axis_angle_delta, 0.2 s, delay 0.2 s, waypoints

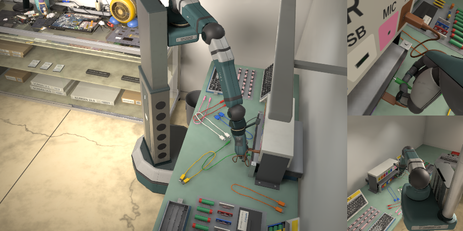R 153 -675 53, 44 8 -89, -52 -78 -33, 0, tips 18 36 106, 19 54 109, 6 45 63. Base. Camera -495 -1496 1255, 24 68 -69, 95 -32 0

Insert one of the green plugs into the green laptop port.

position: 0.9 -0.6 0.1; rotation: -0.89 0.46 0.06 0.8; thumb: 0.3 2.4 -1.6; index: 0.5 -2.2 -1.8; middle: 0.0 0.0 -0.1
base: 0.0 0.0 0.0
